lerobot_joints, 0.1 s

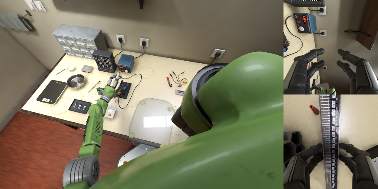R joints 76 30 13 38 151 96 120, 206 -703 15, 0 0 -100, 71 -71 0, 42, tips 18 -29 147, 18 30 147, -18 29 147, -18 -29 147. L joints -22 -21 68 26 125 -43 72, 567 -151 232, 57 -82 0, 0 0 100, 33, tips 18 25 146, 18 -24 147, -18 -24 147, -18 25 147. Torso joints 773. Head -32 60. Camera 89 -38 842, 42 -26 -87, -52 -85 0
{"right_j1.pos": 76.0, "right_j2.pos": 29.6, "right_j3.pos": 13.0, "right_j4.pos": 38.0, "right_j5.pos": 150.6, "right_j6.pos": 96.5, "right_j7.pos": 119.8, "right_grip.pos": 33, "right_thumb_x.pos": 18.5, "right_thumb_y.pos": -28.6, "right_thumb_z.pos": 147.0, "right_index_x.pos": 18.4, "right_index_y.pos": 29.5, "right_index_z.pos": 146.8, "right_middle_x.pos": -18.4, "right_middle_y.pos": 29.3, "right_middle_z.pos": 146.9, "right_ring_x.pos": -18.4, "right_ring_y.pos": -28.9, "right_ring_z.pos": 146.9, "left_j1.pos": -22.3, "left_j2.pos": -20.7, "left_j3.pos": 68.0, "left_j4.pos": 26.0, "left_j5.pos": 125.3, "left_j6.pos": -42.6, "left_j7.pos": 71.8, "left_grip.pos": 26, "left_thumb_x.pos": 18.4, "left_thumb_y.pos": 24.8, "left_thumb_z.pos": 146.4, "left_index_x.pos": 18.4, "left_index_y.pos": -24.5, "left_index_z.pos": 146.5, "left_middle_x.pos": -18.4, "left_middle_y.pos": -24.5, "left_middle_z.pos": 146.5, "left_ring_x.pos": -18.4, "left_ring_y.pos": 24.5, "left_ring_z.pos": 146.5, "t1.pos": 772.5, "pan.pos": -31.6, "tilt.pos": 60.3}

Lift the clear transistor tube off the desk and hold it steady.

{"right_j1.pos": 75.9, "right_j2.pos": 29.9, "right_j3.pos": 12.8, "right_j4.pos": 37.7, "right_j5.pos": 150.6, "right_j6.pos": 96.3, "right_j7.pos": 119.9, "right_grip.pos": 10, "right_thumb_x.pos": 18.4, "right_thumb_y.pos": 5.9, "right_thumb_z.pos": 129.9, "right_index_x.pos": 18.4, "right_index_y.pos": -18.5, "right_index_z.pos": 119.6, "right_middle_x.pos": -18.4, "right_middle_y.pos": -18.2, "right_middle_z.pos": 120.2, "right_ring_x.pos": -18.4, "right_ring_y.pos": 18.0, "right_ring_z.pos": 120.2, "left_j1.pos": -22.3, "left_j2.pos": -20.6, "left_j3.pos": 68.0, "left_j4.pos": 26.0, "left_j5.pos": 125.3, "left_j6.pos": -42.5, "left_j7.pos": 71.8, "left_grip.pos": 27, "left_thumb_x.pos": 18.4, "left_thumb_y.pos": 24.9, "left_thumb_z.pos": 146.4, "left_index_x.pos": 18.4, "left_index_y.pos": -24.8, "left_index_z.pos": 146.6, "left_middle_x.pos": -18.4, "left_middle_y.pos": -24.8, "left_middle_z.pos": 146.6, "left_ring_x.pos": -18.4, "left_ring_y.pos": 24.8, "left_ring_z.pos": 146.6, "t1.pos": 772.5, "pan.pos": -31.7, "tilt.pos": 60.3}
